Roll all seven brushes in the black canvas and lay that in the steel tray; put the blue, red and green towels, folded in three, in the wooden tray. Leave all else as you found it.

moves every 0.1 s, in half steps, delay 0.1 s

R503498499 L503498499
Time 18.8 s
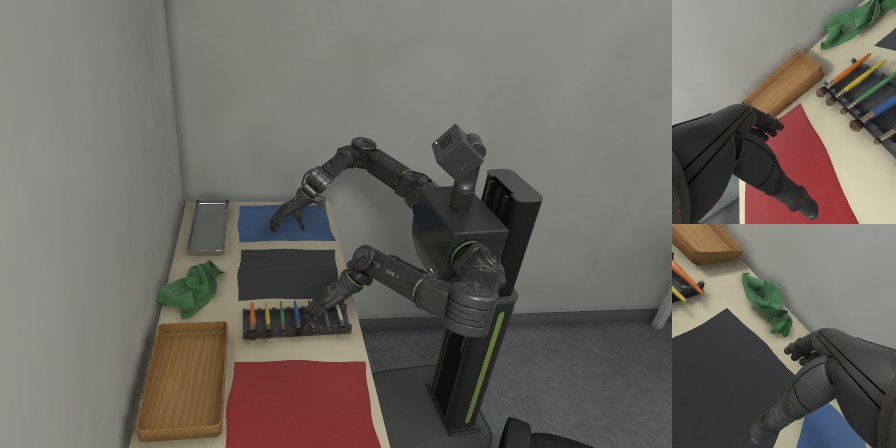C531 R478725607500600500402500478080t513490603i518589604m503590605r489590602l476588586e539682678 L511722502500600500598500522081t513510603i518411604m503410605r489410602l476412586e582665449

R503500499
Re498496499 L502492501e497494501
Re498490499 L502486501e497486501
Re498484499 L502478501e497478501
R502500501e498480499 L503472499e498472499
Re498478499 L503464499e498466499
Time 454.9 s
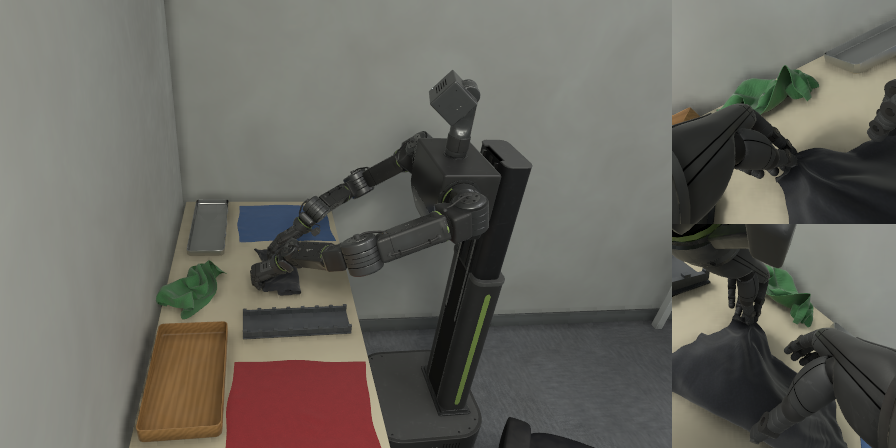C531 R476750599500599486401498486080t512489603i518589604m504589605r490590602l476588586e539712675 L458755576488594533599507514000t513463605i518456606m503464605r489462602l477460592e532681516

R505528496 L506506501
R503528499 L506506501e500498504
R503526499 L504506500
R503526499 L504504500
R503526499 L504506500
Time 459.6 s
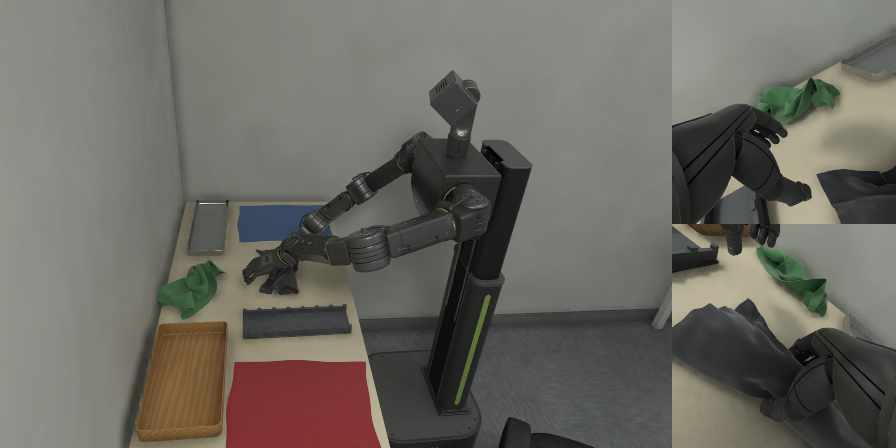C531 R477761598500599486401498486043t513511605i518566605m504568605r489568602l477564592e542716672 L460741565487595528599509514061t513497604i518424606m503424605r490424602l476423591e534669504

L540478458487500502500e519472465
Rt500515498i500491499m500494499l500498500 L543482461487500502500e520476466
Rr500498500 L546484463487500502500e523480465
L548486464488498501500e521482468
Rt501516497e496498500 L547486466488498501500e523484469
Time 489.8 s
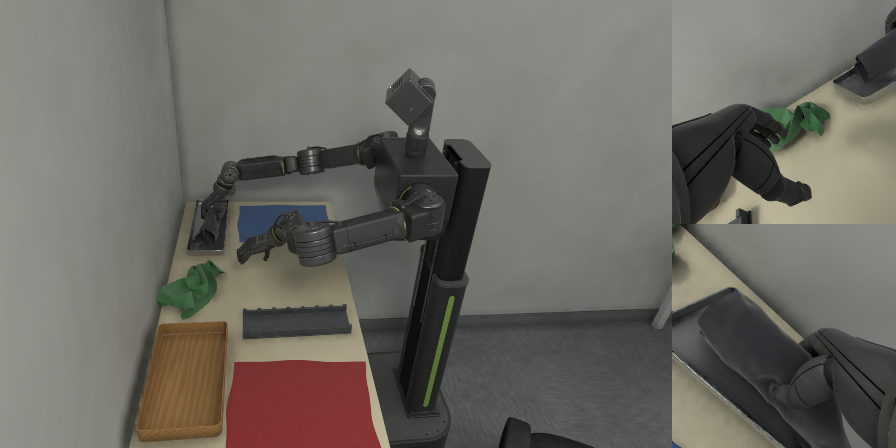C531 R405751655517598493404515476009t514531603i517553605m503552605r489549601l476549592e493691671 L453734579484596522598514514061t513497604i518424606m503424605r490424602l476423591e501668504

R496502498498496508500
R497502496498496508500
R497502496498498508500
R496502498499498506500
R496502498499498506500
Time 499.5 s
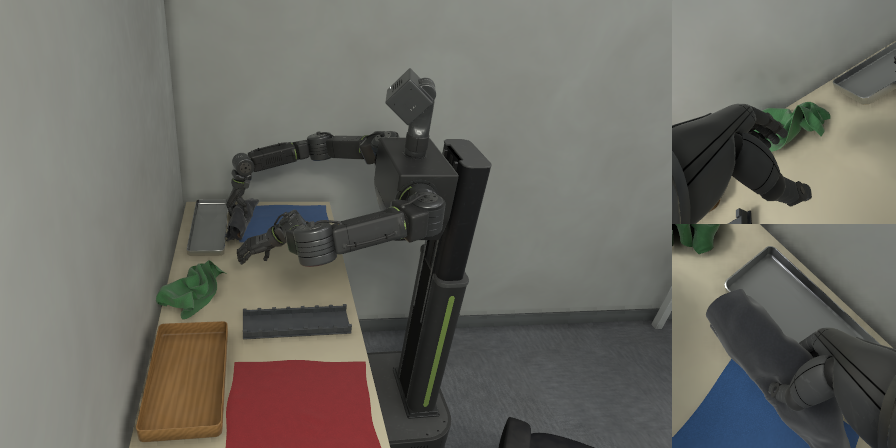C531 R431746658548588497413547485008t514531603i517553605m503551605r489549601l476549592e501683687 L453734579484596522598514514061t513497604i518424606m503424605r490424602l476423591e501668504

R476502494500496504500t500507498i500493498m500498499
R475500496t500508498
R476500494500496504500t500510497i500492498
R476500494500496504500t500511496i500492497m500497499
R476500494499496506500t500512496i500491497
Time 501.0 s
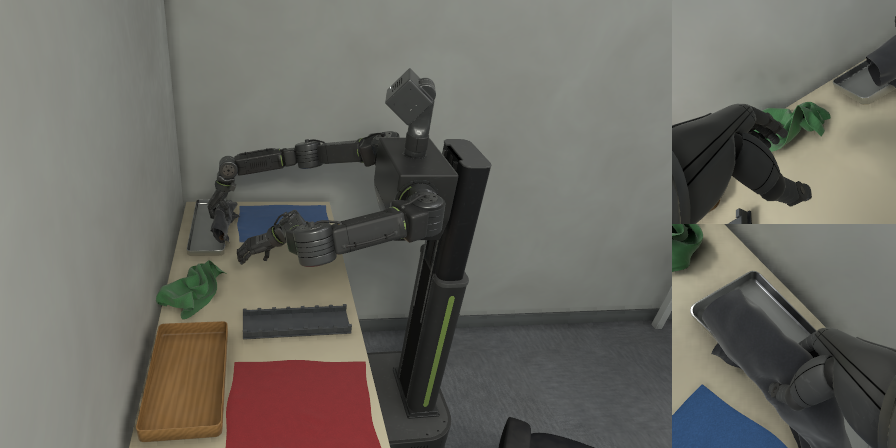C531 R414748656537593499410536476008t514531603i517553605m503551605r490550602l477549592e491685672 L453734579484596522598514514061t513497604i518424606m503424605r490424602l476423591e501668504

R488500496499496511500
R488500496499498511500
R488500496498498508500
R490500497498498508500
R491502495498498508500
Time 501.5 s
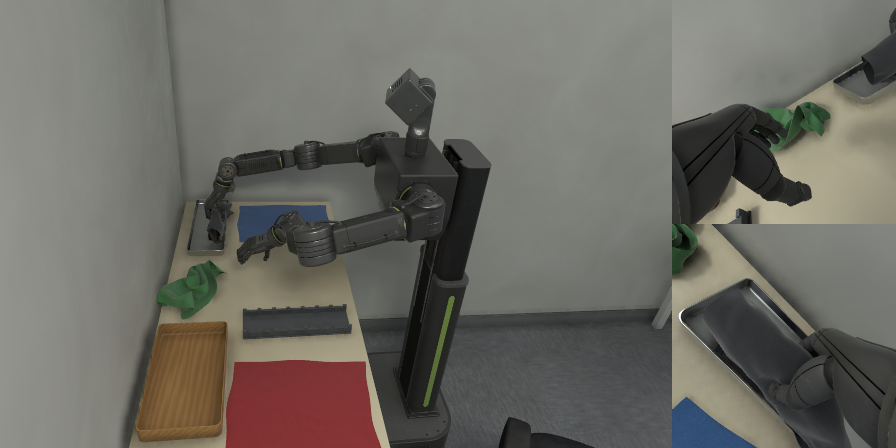C531 R410749655531595498408529473008t514531603i517552605m503551605r490550602l477549592e491685670 L453734579484596522598514514061t513497604i518424606m503424605r490424602l476423591e501668504

R493504496497498510500
R495504497497498510500
R496504498498498508500
R496504498498498508500
R497504496498498508500
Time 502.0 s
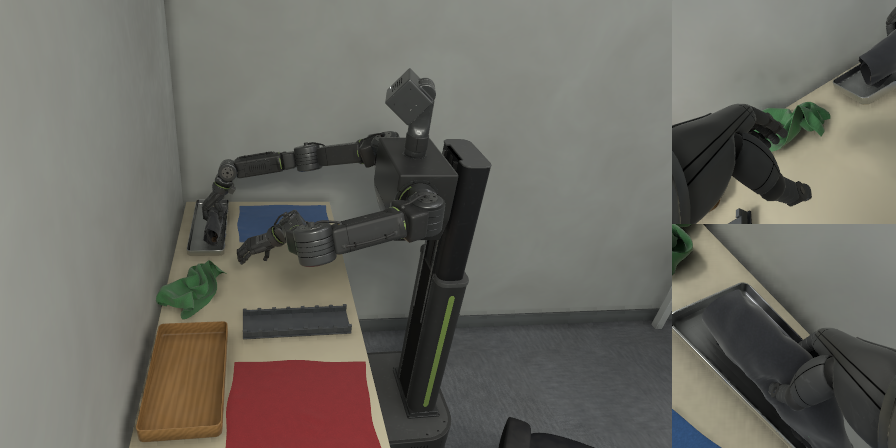C531 R408751655525597497407523471008t514531603i517552605m503551605r490550602l477549592e491686669 L453734579484596522598514514061t513497604i518424606m503424605r490424602l476423591e501668504

R497504496497498510500
R496504498498498508500
R496506498498498508500
R496506498498498508500
R499506497497500510500
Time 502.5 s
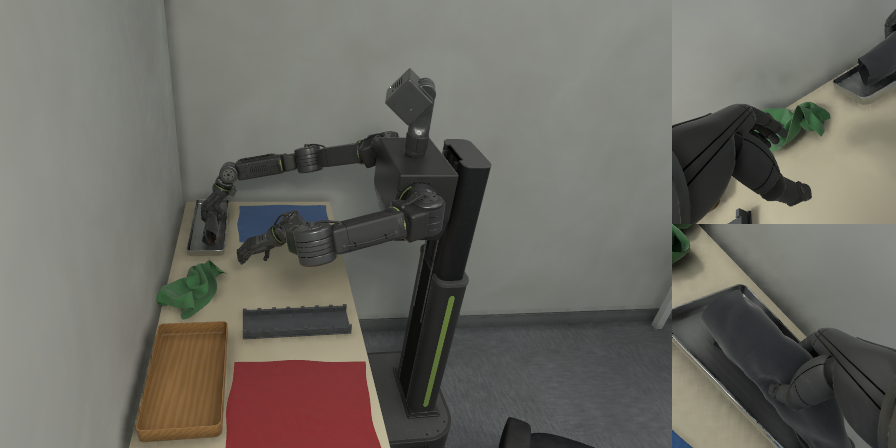C531 R406752654519598495406517469008t514531603i517552605m503551605r490550602l477549592e491688669 L453734579484596522598514514061t513497604i518424606m503424605r490424602l476423591e501668504

R499504497497500510500
R498504499498498508500
hold
hold
hold
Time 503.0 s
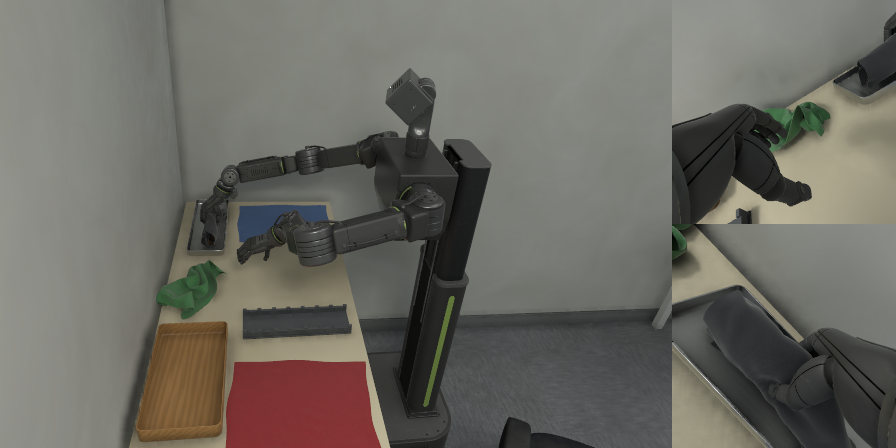C531 R404754654513599494406511468008t514531603i517552605m503551604r490550602l477549592e492690669 L453734579484596522598514514061t513497604i518424606m503424605r490424602l476423591e501668504

hold
hold
hold
R505498498
hold
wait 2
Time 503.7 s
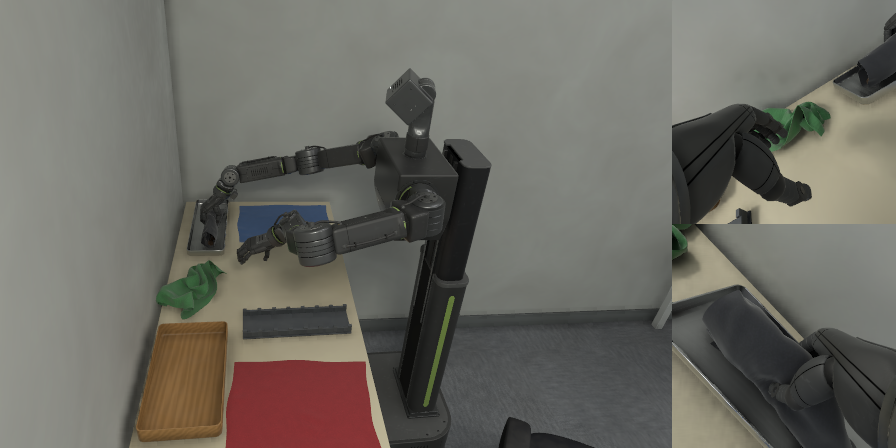C531 R404754654513599494406510468008t514531603i517552605m503551604r490550602l477549592e492690669 L453734579484596522598514514061t513497604i518424606m503424605r490424602l476423591e501668504

hold
R504500497499500502500
R502502496498500504500
R501504498
R501504498498500504500
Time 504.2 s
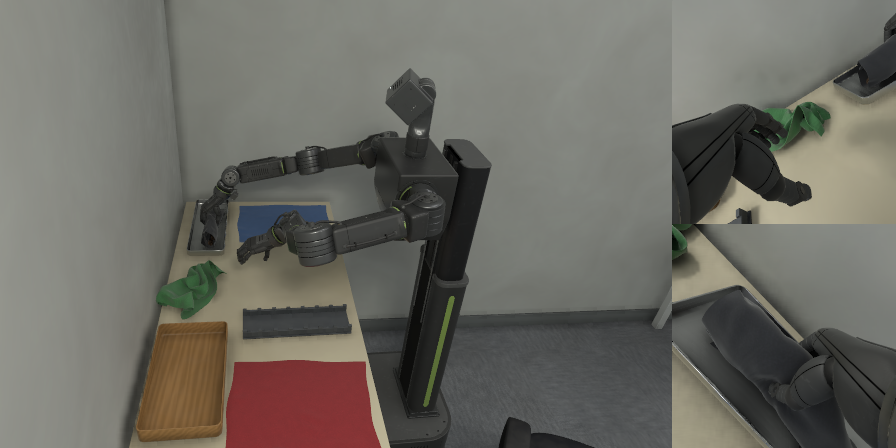C531 R404755654512599493406509467008t514531603i517552605m503551604r490550602l477549592e492690670 L453734579484596522598514514061t513497604i518424606m503424605r490424602l476423591e501668504

R499506497500500504500
R499508497500500504500
R499510497498500504500
R501510498498500504500
hold
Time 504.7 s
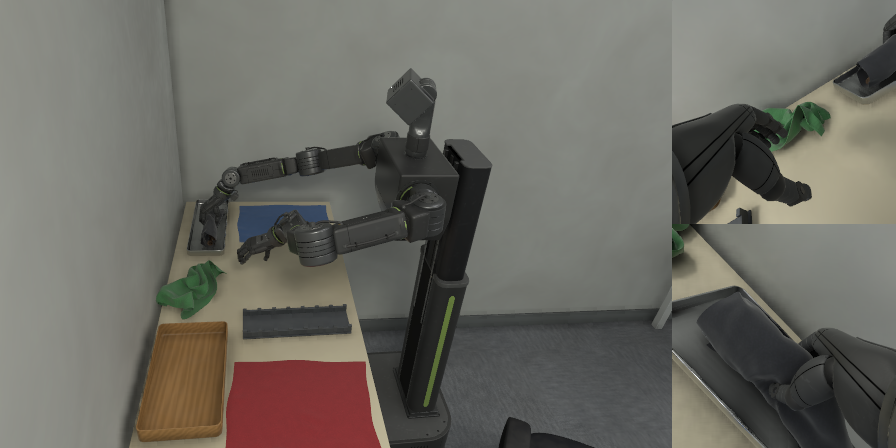C531 R403755654509599492406506467008t513531603i517552605m503551604r490551602l477549592e492691669 L453734579484596522598514514061t513497604i518424606m503424605r490424602l476423591e501668504

R504510497
Rt501512496
hold
hold
Rt501508497i500494498m501500500r499502500l499502501
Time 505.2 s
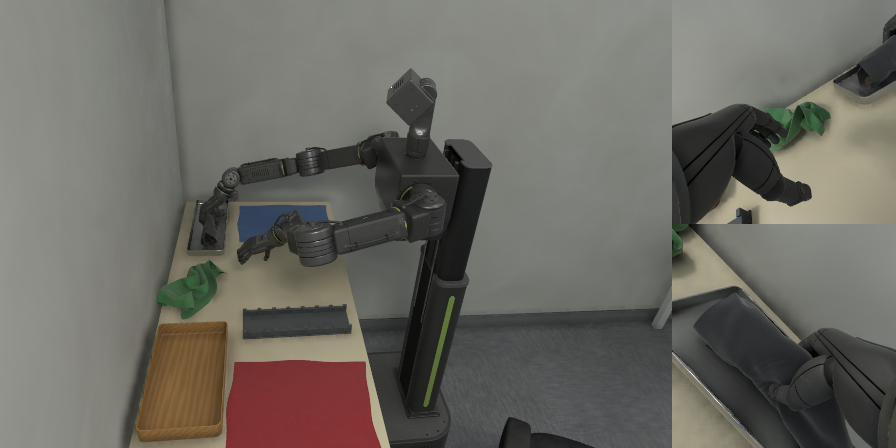C531 R403755654508599492406505467009t513530604i517552605m503551604r490551602l477549592e492691668 L453734579484596522598514514061t513497604i518424606m503424605r490424602l476423591e501668504

R504510497t500493501i500508501m500512502r499511502l498512502
R504508497499500502500t499475502i500523501m500525502r500523501l497524501
Rt499470501i500527500m500527500r500526500l499526498
Rt500475499m500518499l502517496
Rt500488499r500509499l502510496
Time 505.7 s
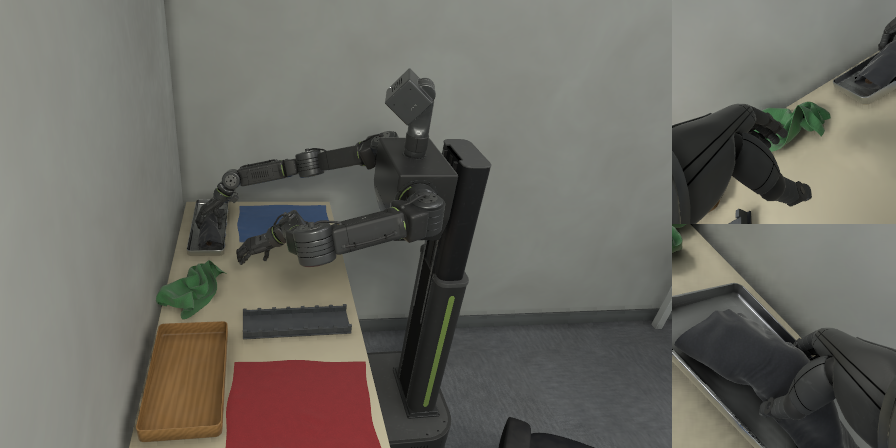C531 R403757654508599492406505467058t512505605i517576606m503577606r489576603l474575592e493692669 L452735579484596522598513514061t513497604i518424606m503424605r490424602l476423591e501668504

R504496497r500503499
R502498496499500502500l500505498
hold
hold
R503496499
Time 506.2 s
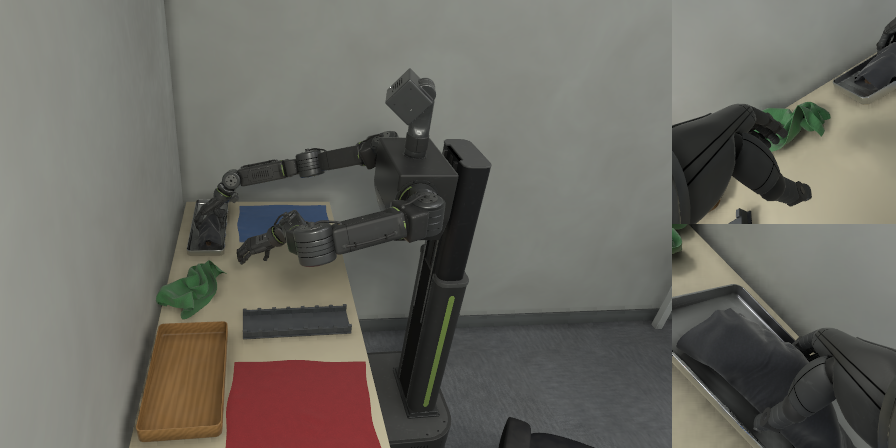C531 R403757654507599491406504467070t512498605i517580605m503581605r489581602l477581589e493692668 L453734579484596522598514514061t513497604i518424606m503424605r490424602l476423591e501668504

hold
R503496499499500502500
hold
hold
R504496497
R504496497501500503500
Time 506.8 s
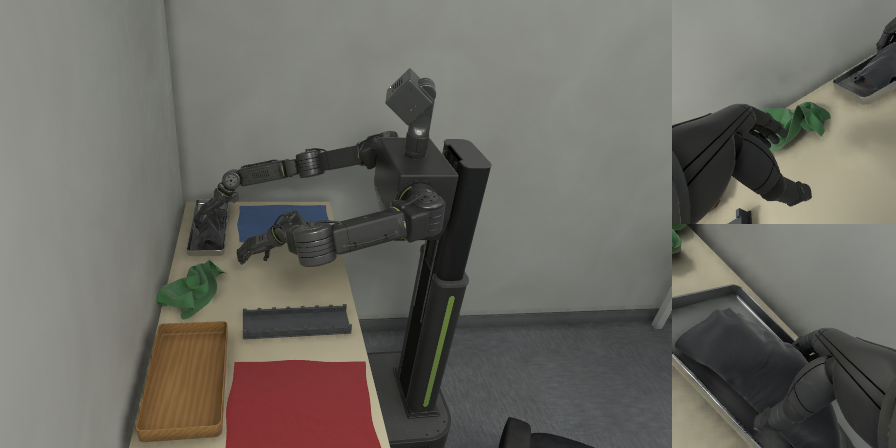C531 R402757654506599491406503467070t512498605i517580605m503581605r489581602l477582589e493692668 L453734579484596522598514514061t513497604i518424606m503424605r490424602l476423591e501668504

hold
hold
hold
R501496498499500502500
hold
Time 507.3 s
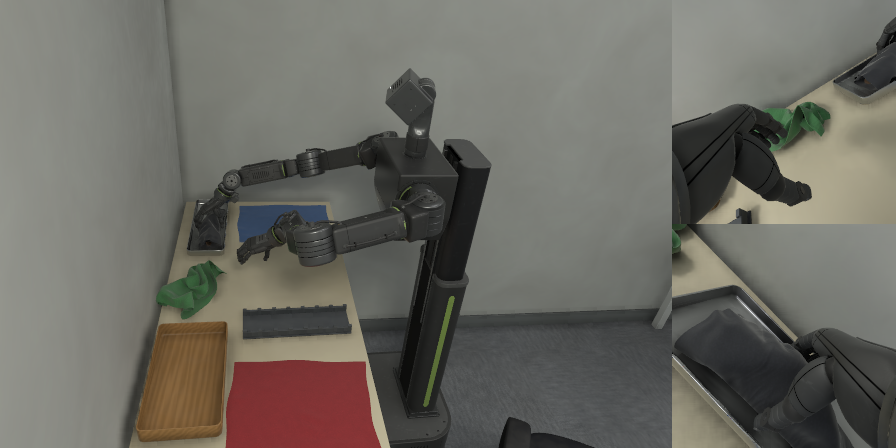C531 R402757654505599491405502467070t512498605i517580605m503581605r489581602l477582589e493692669 L453734579484596522598514514061t513497604i518424606m503424605r490424602l476423591e501668504

hold
hold
hold
R504498497499500502500
hold
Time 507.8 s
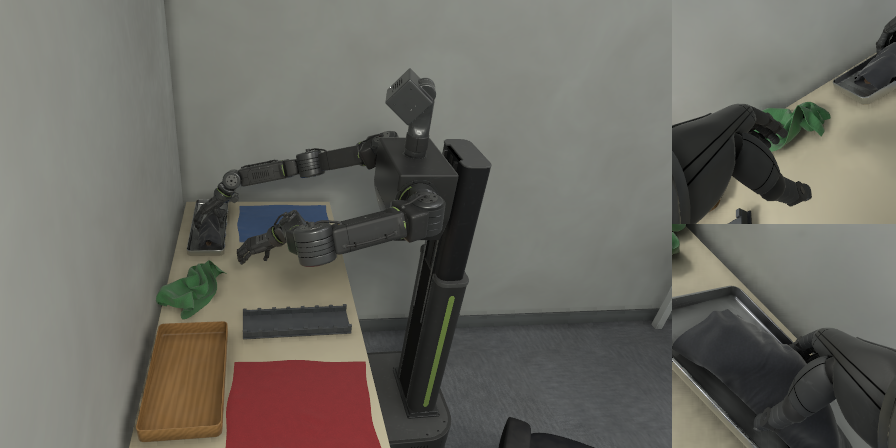C531 R402757654504599491405501467070t512498605i517580605m503581605r489581602l477582589e493692669 L453734579484596522598514514061t513497604i518424606m503424605r490424602l476423591e501668504

hold
R504496497
hold
R504496497501500503500
hold
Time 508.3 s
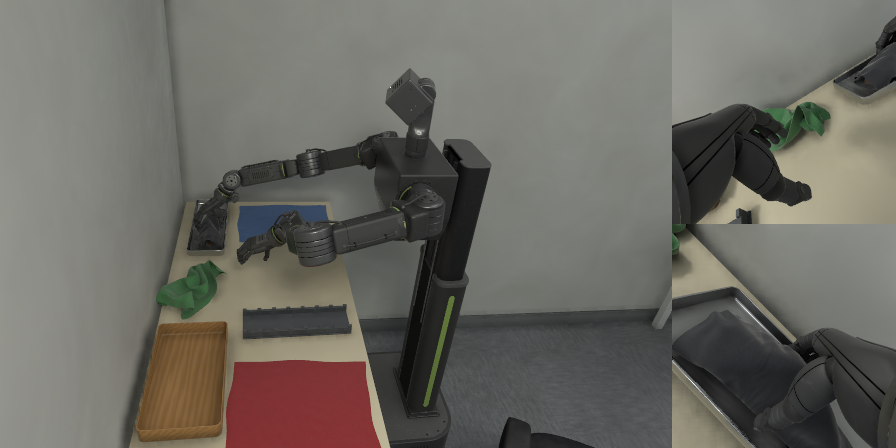C531 R402757654504599490405500467070t512498605i517580605m503581605r489581602l477582589e493692669 L453734579484596522598514514061t513497604i518424606m503424605r490424602l476423591e501668504

R503498499
hold
R503496499499500502500
R502496496
hold
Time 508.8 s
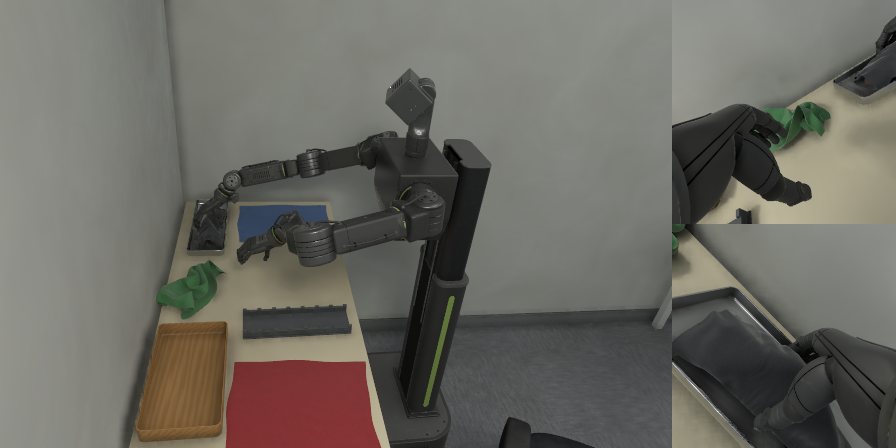C531 R401757654502599490406499467070t512498605i517580605m503581605r489581602l477582589e493693669 L453734579484596522598514514061t513497604i518424606m503424605r490424602l476423591e501668504

hold
hold
R503496499499500502500
hold
hold
hold
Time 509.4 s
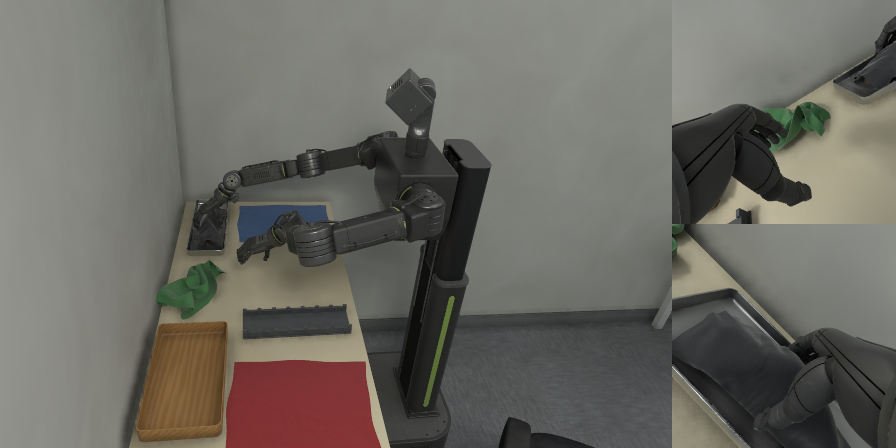C531 R401757654502599489406498467070t512498605i517580605m503581605r489581602l477582589e493693669 L453734579484596522598514514061t513497604i518424606m503424605r490424602l476423591e501668504

R504492497t500497500i500504500m500504500r500504500l500502499
R504486497499502502500t500494500i500506500m500506500r500506500l500504498
R502482496500502504500
R501480498500502504500
R501478498500502504500t500499500
R504476497498502504500
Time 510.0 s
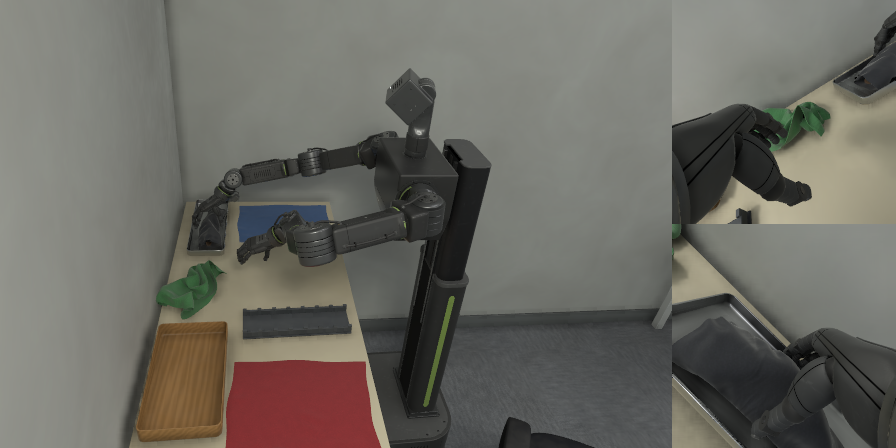C531 R401754654500599489405496468080t512492604i518586605m503586605r489587602l477586587e494692671 L453734579484596522598514514061t513497604i518424606m503424605r490424602l476423591e501668504

R505472498498504504500e506486523
R507466499498506504500
R509462500499506506500
R512460499497506505500
R516460499497506505500
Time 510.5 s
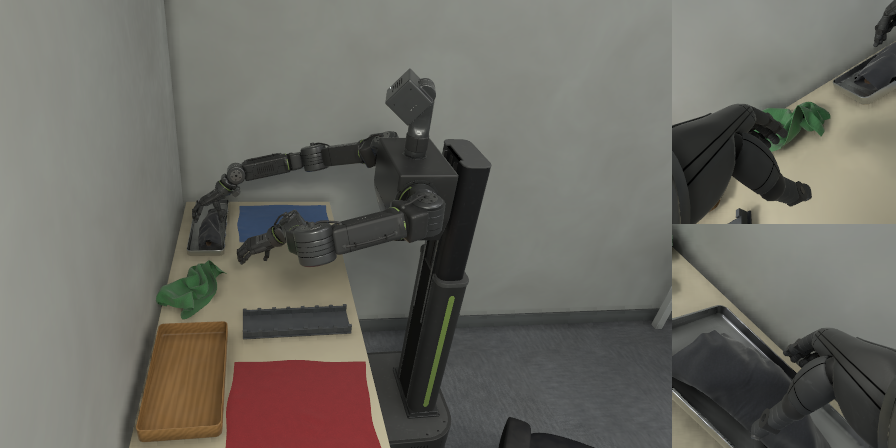C531 R401748654496599488404493472080t512492604i518586605m503586605r489587602l477586587e497690678 L453734579484596522598514514061t513497604i518424606m503424605r490424602l476423591e501668504

R521458500498508504500
R529458501499508502500
R539460503497508501500
R549466505498508499500
R558472506496510498500
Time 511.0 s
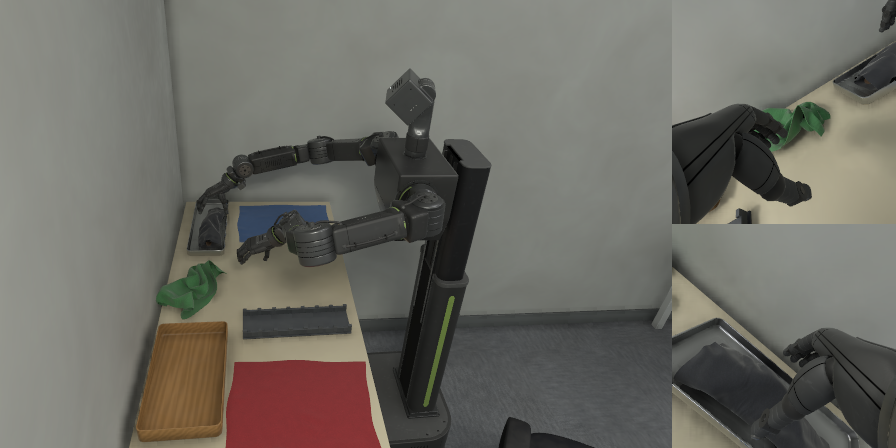C531 R407739654493599487403490478080t512492604i518586605m503586605r489587602l477586587e502686687 L453734579484596522598514514061t513497604i518424606m503424605r490424602l476423591e501668504

R563476506497510496500
R564476507497510496500
R557478507497508496500
R547482505497506496500
R530488502
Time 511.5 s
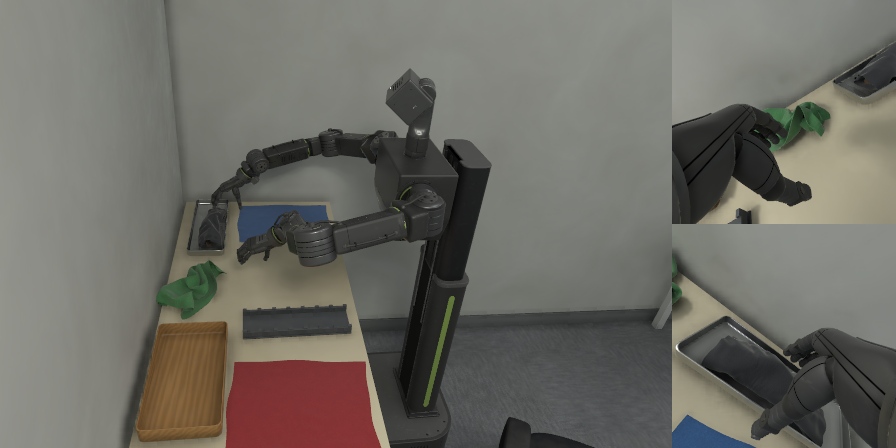C531 R419734656494599486401491485080t512492604i518586605m503586605r489587602l477586587e512683698 L453734579484596522598514514061t513497604i518424606m503424605r490424602l476423591e501668504

hold
R505498498
hold
hold
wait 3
R501498498
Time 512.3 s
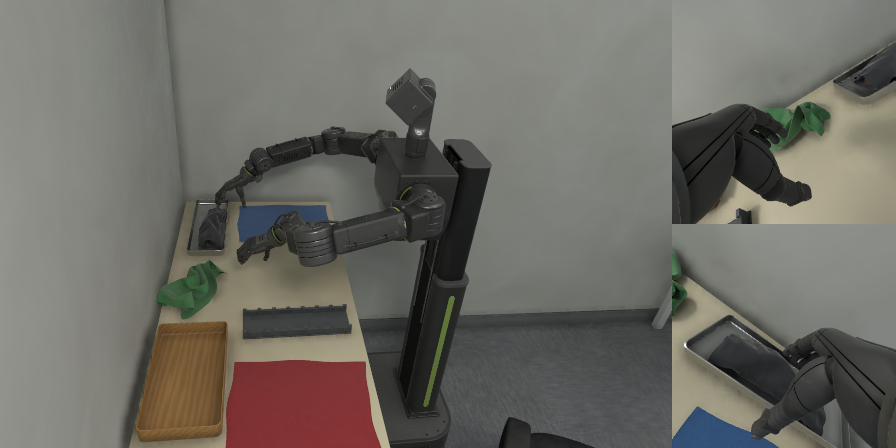C531 R422733657495599485401493486080t512492604i518586605m503586605r489587602l477586587e514681700 L453734579484596522598514514061t513497604i518424606m503424605r490424602l476423591e501668504

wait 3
R506500489502496501500t500507500i500496500m500495500r500494500l500496502 L506500501500496500500t500494500i500504500m500505500r500505500l500505500
R508504480503490499500t500513500i500490500m500489500r500489500l500491504 L511504506499490497500i500509500l500505500
R512508468504484500500t500513500i500489500m500488500r500488500l500491504 L515508510497484496500t500494500i500504500m500505500r500505500l500504500
R515512458504480500500t500512500i500490500m500488500r500488500l500492503 L518510514497478494500t500495500i500504500m500505500r500505500l500500499
R518514453506476501500t500506500i500490500m500490500r500495500l500492501 L519512515495476493500t500498500i500501500m500501500l500501498e484498544
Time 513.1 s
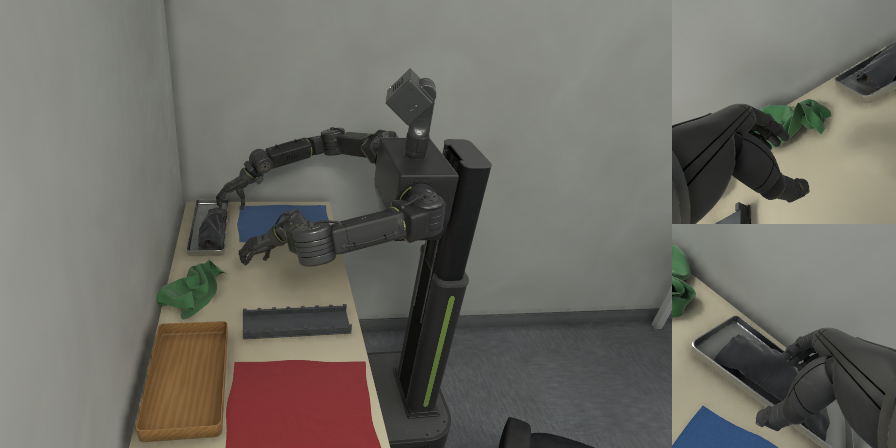C531 R423734654496599487402493481060t513504604i517577605m503577605r489577602l477578591e513682699 L454735580484597521597512518050t513492604i518430606m503429605r490429602l477431593e501669506

R519514451506476501500t500505500i500496500m500495500r500495500 L521514516495474493500t500494500i500504500m500501500r500503500e481486553
R518512453506476501500t500503500i500496500m500497500r500496500l500496500 L522512514495474493500t499500500i500500499l499498498e481478558
R518512453506476501500t500505500 L521512516495474493500t500495500i500503500m500503500l499499499e483478559
R519514451504476500500t501513498i500494499m500496499l500499500 L521512516493476492500t500501500i500501500e485480558
R519514451504476500500t500503500i500498500m500498500 L521512516493476492500i500501500e488482557
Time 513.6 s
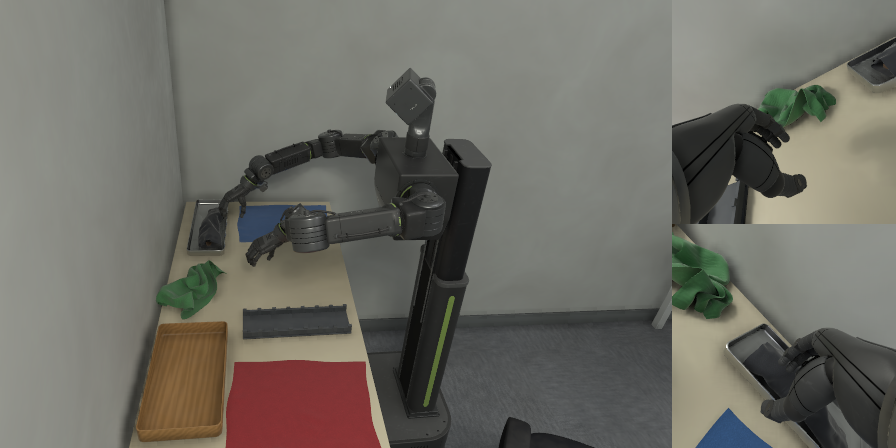C531 R426737644497600491407494463043t512512604i517568606m503568606r489568602l477569592e511684697 L458738584486598514593508537043t513487604i518433605m503431605r490433602l477431591e497667517

R519514451506476501500t500496500i500501500m501500500 L519510515495476493500e490476562
R519514451506474501500i500502500m500501500 L520512513495474493500e492470568
R518514453507474499500 L520512513495474493500e493468569
R516512452507476499500e487506486 L520512513496474491500e497472566
R516512452506476501500 L519510515496476491500e501478564
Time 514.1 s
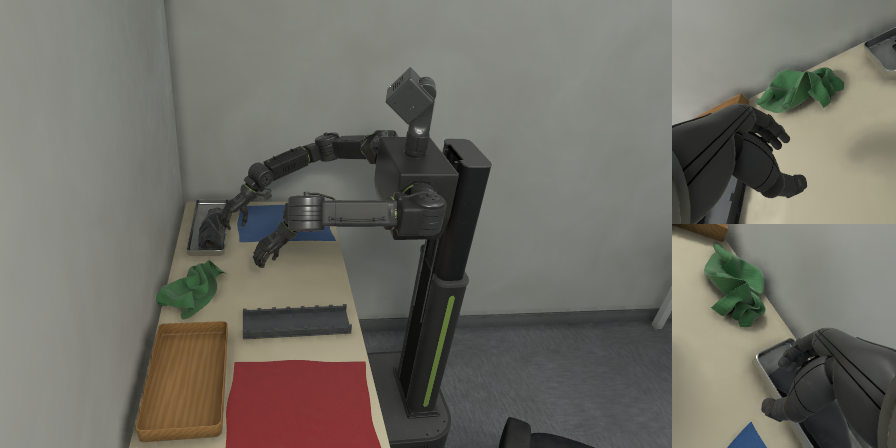C531 R430741634498600495416495446041t513512604i517566605m503566605r489567602l477569592e509686694 L462742587490599508584505554042t513488604i518434605m503433605r490433602l477432591e494661531

R518512453506476501500 L519510515495476493500e502486560
R517510459504480500500 L519508512497480494500e504490549
R514508469503486499500 L513506509496484495500e504494540
R508504481502492501500 L509504505e503494520
hold
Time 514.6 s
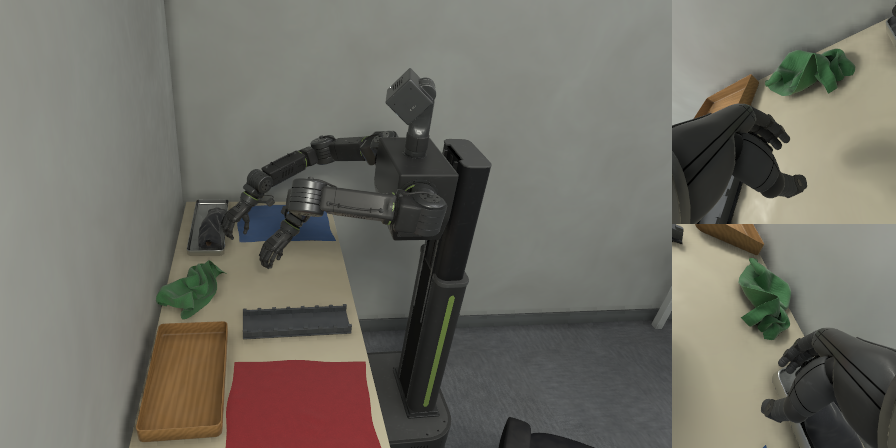C531 R433744625499600499426498433042t513512604i517566605m503566605r489567602l477569592e505687690 L466744590494600503574502567042t513488604i518434605m503433605r490433602l477432591e495658543

hold
R504498497
hold
hold
B500500493
B500500481
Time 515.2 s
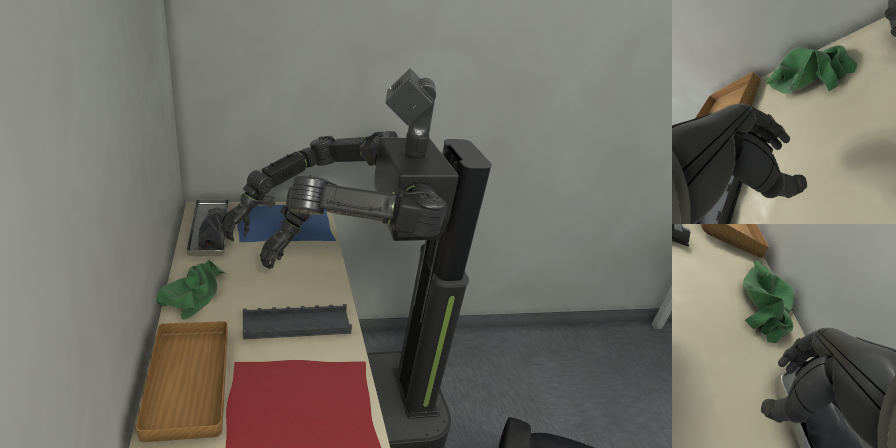C531 R433744624498600499427498432042t513512604i517566605m503566605r489567602l477569592e505687690 L466744590495600502573502568042t513488604i518434605m503433605r490433602l477432591e495657545

B500500468
R502498501 B500500456
B500500445
B500500437
B500500431
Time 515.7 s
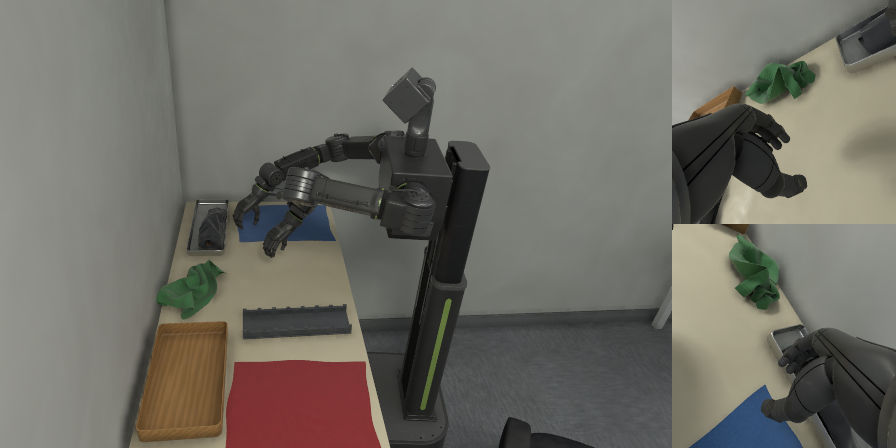C531 R440744647498600499417498444042t513512604i517566605m503566605r489567602l477569592e519687699 L468744608495600503583502556042t513488604i518434605m503433605r490433602l477432591e490657557

B500500426
B500500424
B500500426
B500500430
B500500435
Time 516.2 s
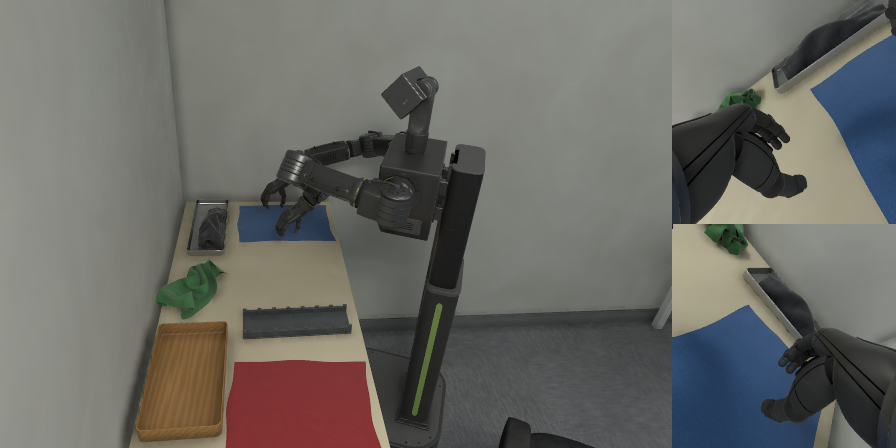C531 R461744683498600500405498469042t513512604i517566605m503566605r489567602l477569592e551687712 L477744639496600504595502531042t513488604i518434605m503433605r490433602l477432591e484657583

B500500443
B500500454
B500500465
L499498497501500498500 B500500478
B500500491
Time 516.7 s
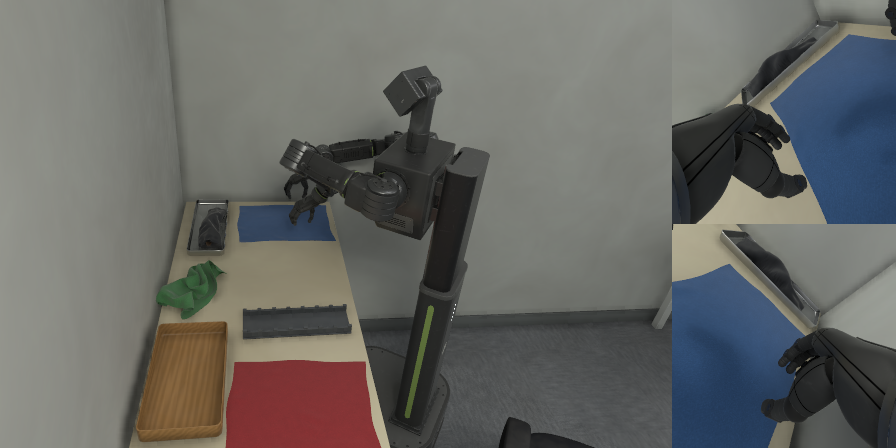C531 R480744703498600500401498487042t513512604i517566605m503566605r489567602l477569592e576687715 L488744657497600505599502513042t513488604i518434605m503433605r490433602l477432591e485657602

hold
hold
R500510504 L501510498 B500500500
R499522511500498500500 L503522499
R496534516498498499500 L502536501500498500500
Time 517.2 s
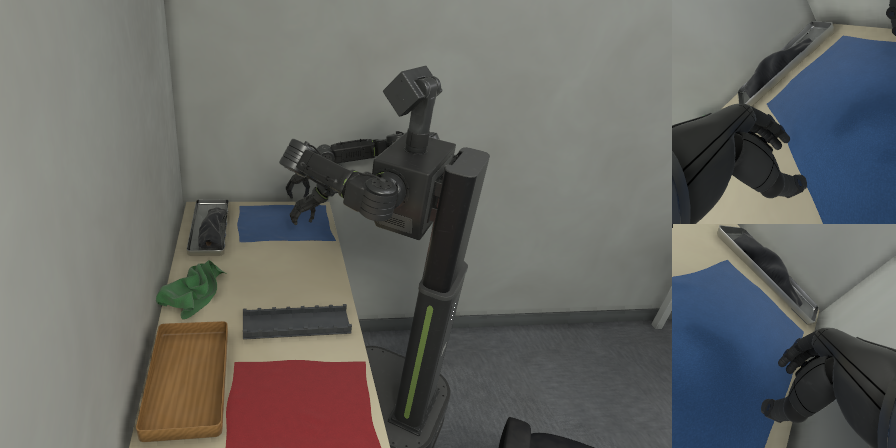C531 R481745704498600500401498487042t513512604i517566605m503566605r489567602l477569592e578688715 L488745657498600505599501513042t513488604i518434605m503433605r490433602l477432591e485658603

R494540520498498499500 L499540502e504546505
R494544520498498499500 L500544500500496500500e504552502
R494544520498498499500 L498544499e504546500
R497538514 L501540498e506542501
R498534508 L501534498e506536501
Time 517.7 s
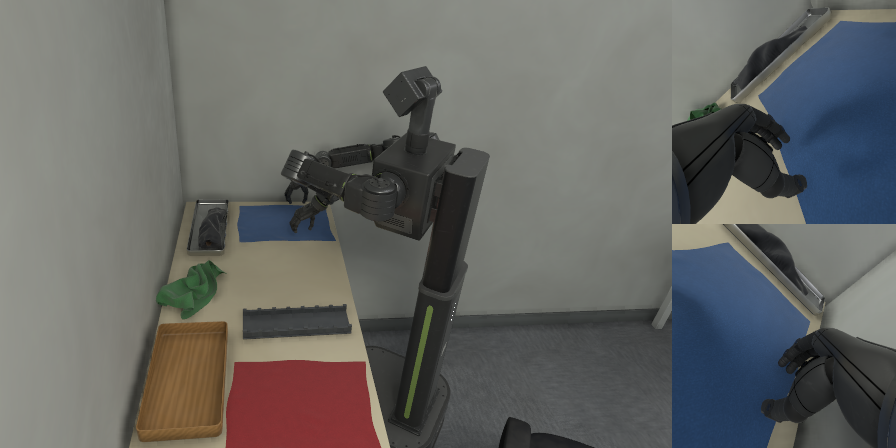C531 R479755709499600498401499485042t513512604i517566605m503566605r489567602l477569592e575691714 L488755658498600505599501515042t513488604i518434605m503433605r490433602l477432591e486666604

R501528503 L501528498e504532497
R500522500 L501522498
R500518500 L499520497
R501516498 L502518496
hold
